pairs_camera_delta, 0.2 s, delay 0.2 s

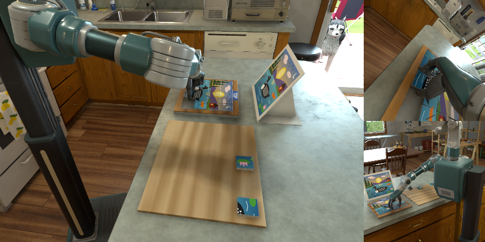R 37 -120 1043, 3 79 61, 15 -61 78, 48, tips 15 13 125, 24 76 125, 7 76 125, -10 42 57, -22 41 52. Base. Camera 1472, -2 -81 -58

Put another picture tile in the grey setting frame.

position x=-2 y=-7 z=+3 rotation rx=+6.8 ry=+0.6 rz=-0.6 grip=+11 thumb thumb_x=+0 thumb_y=-5 thumb_z=-1 index index_x=+0 index_y=+8 index_z=+0 middle middle_x=+0 middle_y=+8 middle_z=+0 ring ring_x=+0 ring_y=+0 ring_z=+2 little little_x=+0 little_y=-1 little_z=+2 | base forward=+0 left=+0 turn_left=+0.0
